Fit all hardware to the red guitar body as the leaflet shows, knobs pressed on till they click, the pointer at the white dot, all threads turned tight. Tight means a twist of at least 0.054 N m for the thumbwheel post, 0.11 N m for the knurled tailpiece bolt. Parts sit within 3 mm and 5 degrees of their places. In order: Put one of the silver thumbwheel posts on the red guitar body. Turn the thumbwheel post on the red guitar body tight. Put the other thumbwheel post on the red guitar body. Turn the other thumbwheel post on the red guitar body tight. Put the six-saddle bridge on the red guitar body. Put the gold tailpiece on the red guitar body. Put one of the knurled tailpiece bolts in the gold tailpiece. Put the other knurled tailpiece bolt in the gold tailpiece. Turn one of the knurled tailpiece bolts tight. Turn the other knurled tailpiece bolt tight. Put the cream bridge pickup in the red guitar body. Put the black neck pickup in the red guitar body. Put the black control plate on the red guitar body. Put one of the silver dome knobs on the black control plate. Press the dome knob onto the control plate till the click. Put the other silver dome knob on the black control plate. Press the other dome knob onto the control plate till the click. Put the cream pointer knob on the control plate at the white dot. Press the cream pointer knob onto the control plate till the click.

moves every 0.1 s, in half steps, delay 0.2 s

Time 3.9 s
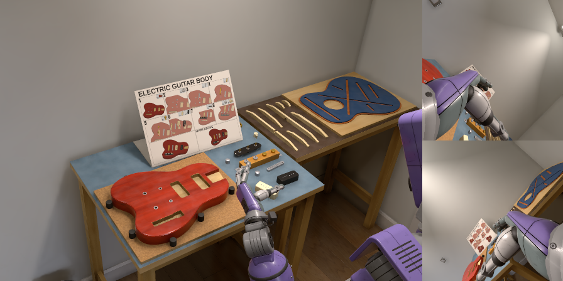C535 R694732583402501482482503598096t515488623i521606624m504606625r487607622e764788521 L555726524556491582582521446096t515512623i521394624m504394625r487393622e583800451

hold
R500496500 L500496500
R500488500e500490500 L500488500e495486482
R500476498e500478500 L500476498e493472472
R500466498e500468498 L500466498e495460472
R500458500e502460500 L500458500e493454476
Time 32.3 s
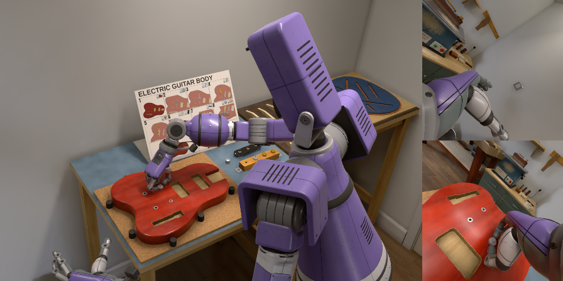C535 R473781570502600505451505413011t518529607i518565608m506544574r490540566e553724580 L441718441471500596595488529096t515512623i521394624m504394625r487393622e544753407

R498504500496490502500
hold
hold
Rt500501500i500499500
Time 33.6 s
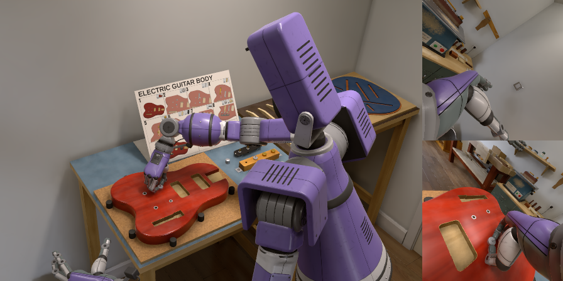C535 R473782570500600500442500419005t517532606i518560608m506544572r490540564e558727582 L441718441471500596595488529096t515512623i521394624m504394625r487393622e544753407

R502500498500594502500i501494498m500500497
R502500496498594502500m500500497r500500497
R500500496498598502500m500500497r500501497
R498500496500596500500
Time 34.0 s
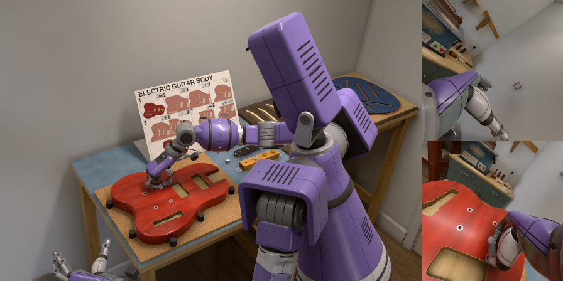C535 R474782571500600500403501475004t517532607i519559607m506544569r490540561e571734586 L441718441471500596595488529096t515512623i521394624m504394625r487393622e544752407

R498500494502598500500t502506497m500500497r500501497
R496500494502598500500
R494500494502600500500m500500497r500501498
R494500496502596500500e441510429
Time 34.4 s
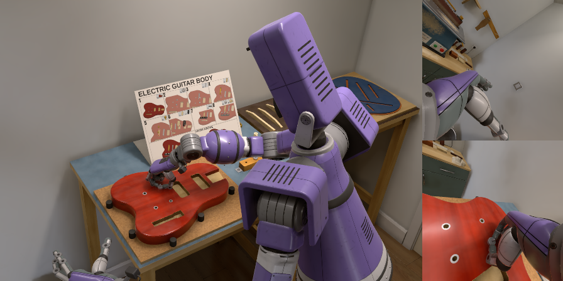C535 R475782571500600499411500546004t516532607i519559608m506544565r490542557e569742575 L441718441471500596595488529096t515512623i521394624m504394625r487393622e544753407

R492500496502598500500
R492498496502598498500
R492498498500598498500
R492500498502580498500e428464443
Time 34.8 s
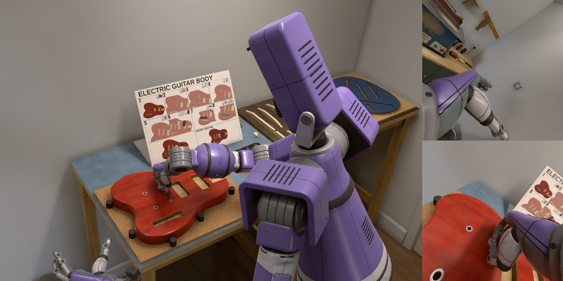C535 R475782570499600499465500594004t514532607i519559608m507544563r490542556e556743560 L441718441471499596595488529096t515512623i521394624m504394625r487393622e544752407

R492500498502558498500e443458472
R492498500500532498500e464468488
hold
R492498502500502498500
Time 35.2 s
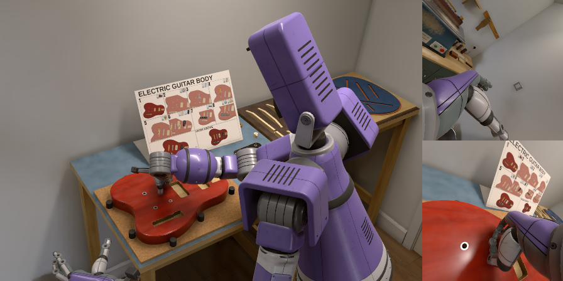C535 R475782569499600500517500598004t514532607i518559608m507544563r490542556e546737553 L441718441471499596595488529096t515512623i521394624m504394625r487393622e544752407

hold
R498502500500500500500
hold
hold
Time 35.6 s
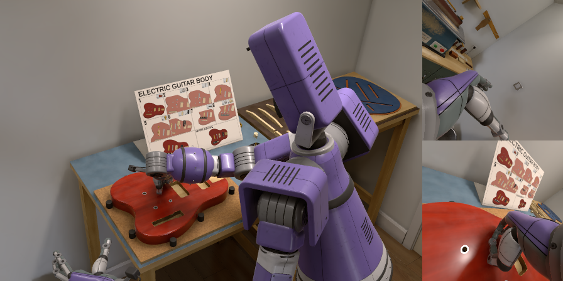C535 R475782569499600500520500598004t514532607i518560608m507544563r490542556e546737553 L441718441471499596595488529096t515512623i521394624m504394625r487393622e544752407

hold
R498500500500500500500
hold
hold
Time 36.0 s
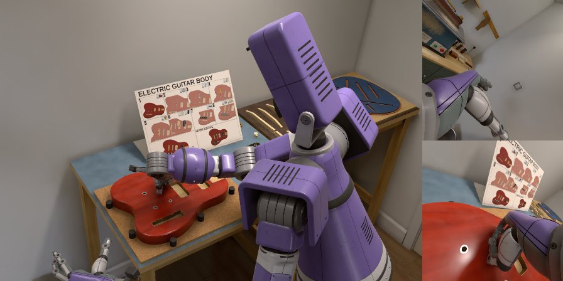C535 R476782569498600500520500598004t515532607i518559608m507544563r490542556e546738553 L441718441471499596595488529096t515512623i521394624m504394625r487393622e544752407

hold
hold
R500500500500500500500
hold
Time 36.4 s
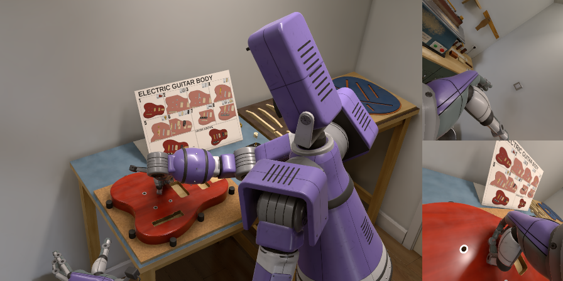C535 R476782569498600501520500598004t515532607i519559608m507544563r490542556e547738553 L441718441471499596595488529096t515512623i521394624m504394625r487393622e544752407

hold
hold
R492500502498498496500t501503498i501496498m500501500
R488498503498494494500t500501500i500499500m500501500e486482507
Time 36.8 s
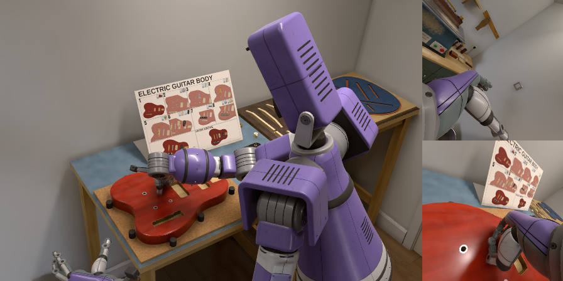C535 R476782569497600501520500598004t516532607i519559608m507544563r490542556e547738553 L441718441471500596595488529096t515512623i521394624m504394625r487393622e544752407

R488498503500476496500t500499500i500501500m500499500e503490526
R490500506500454498500t501498500i500501500m500499500e524506539
R494500506500430498500t502497500i500501499e548518556
R498500504500410498500t501497500i500502499
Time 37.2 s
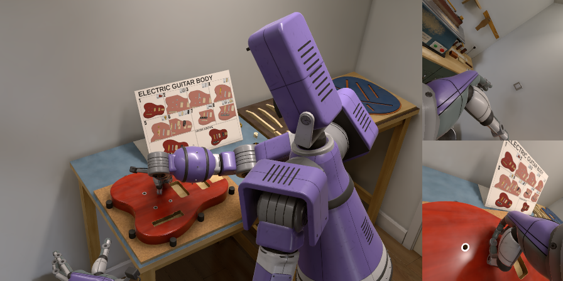C535 R474782570499600500503500600007t515531608i518561608m507544563r490542556e548737558 L441718441471499596595488529096t515512623i521394624m504394625r487393622e544752407

R500500504500402498500t501497500i500503500
R500502504500396498500t500498499
R500502502498398498500
R500500502498396500500t499500499
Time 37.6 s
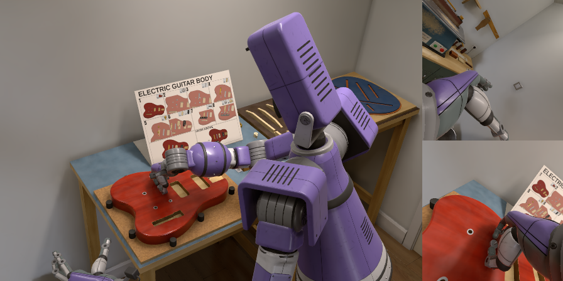C535 R474782570500600501430499571012t517527607i518564608m507544563r490542556e562740572 L441718441471499596595488529096t515512623i521394624m504394625r487393622e544752407

R498500502500398500500t499500499
R498500502500398500500t500501500m500500501
R498500502498404500500t500502500i499501500r500500501
R498500502498406500500
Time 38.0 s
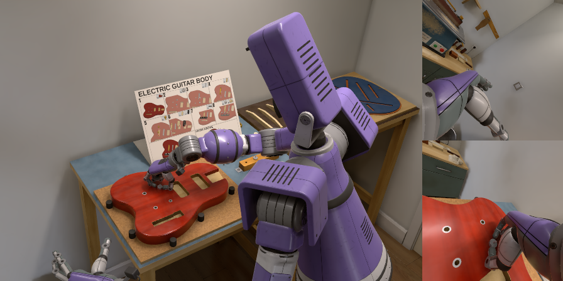C535 R473782570500600501401500514012t516527606i518564608m507544563r490542556e570734585 L441718441471500596595488529096t515512623i521394624m504394625r487393622e544752407

R498500502500408500500
R496500500500410502500i500501500
R496500498498410500500
R498500500498406500500
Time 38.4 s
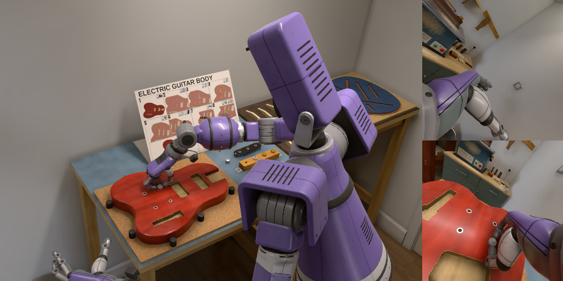C535 R473782570500600501415500448011t516528606i518565607m506544564r490542557e565727588 L441718441471500596595488529096t515512623i521394624m504394625r487393622e544752407

R498498498500416500500i500501501
R500498496500442500500
R502498498500468500500m500500502r500499502
Rt501500500i500499500m500500506r500499505
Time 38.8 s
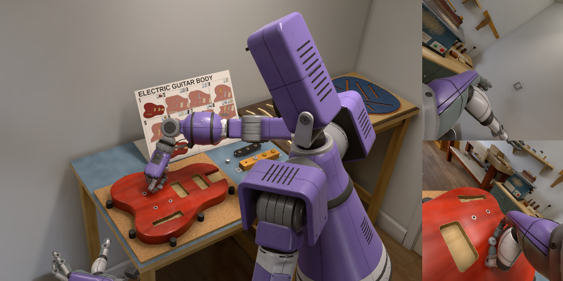C535 R473782569500600499461499408011t516528606i518566608m506544564r490542557e550721579 L441718441471500596595488529096t515512623i521394624m504394625r487393622e544753407

R500498502502498500500m500500506r500499505
Rm500500506r500499505
Rm500500504r500499504
Rt501505500i501495500m500500504r500499504
